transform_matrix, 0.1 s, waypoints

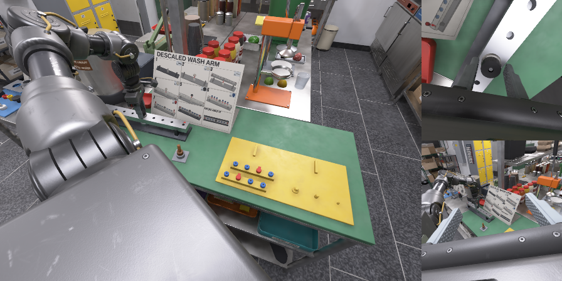R 325 11 581, 20 97 -10, 97 -19 15, 110. L 281 754 87, 0 0 -100, -62 -78 0, 43. Base. Head 50 49. Camera 100 60 631, 42 50 -75, 76 -64 0
right matrix: -0.123 0.972 0.202 0.325 0.131 -0.186 0.974 0.011 0.984 0.146 -0.104 0.581; gripper: 0.110
left matrix: 0.784 -0.621 0.001 0.281 -0.621 -0.784 0.003 0.754 -0.001 -0.003 -1.000 0.087; gripper: 0.043
base: 0.000 0.000 0.000
head: 0.870 0.852

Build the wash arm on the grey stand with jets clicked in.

right matrix: -0.123 0.972 0.202 0.325 0.131 -0.186 0.974 0.011 0.984 0.146 -0.104 0.580
left matrix: 0.791 -0.611 0.000 0.281 -0.611 -0.791 0.002 0.756 -0.001 -0.002 -1.000 0.088
base: 0.001 0.000 0.001
head: 0.857 0.845
